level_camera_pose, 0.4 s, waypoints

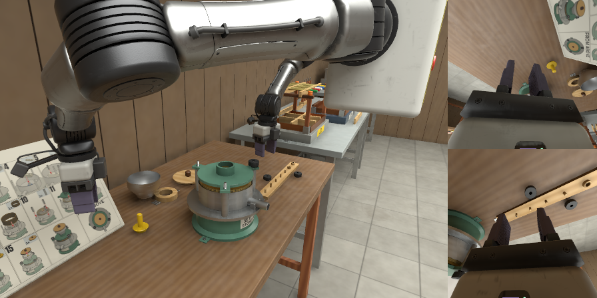R 158 378 1036, -1 100 0, 75 0 66, 51. L -287 317 546, 0 100 0, -24 0 97, 30. Base. Camera 505, 0 34 94, 100 -1 0
R540594509499600500575500566051 L428579387500600500476500597030 B500500500

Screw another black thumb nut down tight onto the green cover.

R541613514500600500555500584051 L428579386
